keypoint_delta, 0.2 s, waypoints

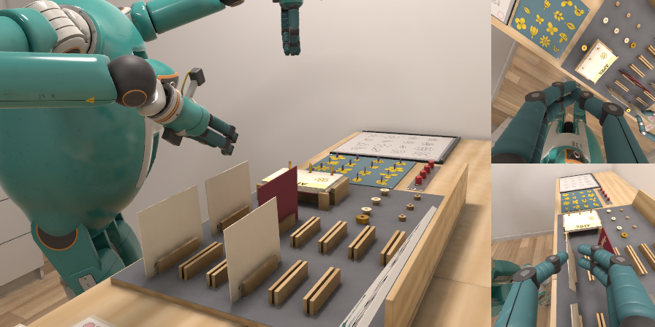R -56 188 844, 46 55 69, 82 4 -58, 13, tips 0 -16 146, 12 15 146, -12 14 146. L 106 39 1136, 0 100 0, 3 0 -100, 0, tips 0 5 145, 12 -3 146, -12 -3 146. Base. Camera 375, -1 26 97, 100 5 0

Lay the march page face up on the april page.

R487526494492517491494511495i500499500m500499500 L500499500t500499499i500501500m500501500 B500499500
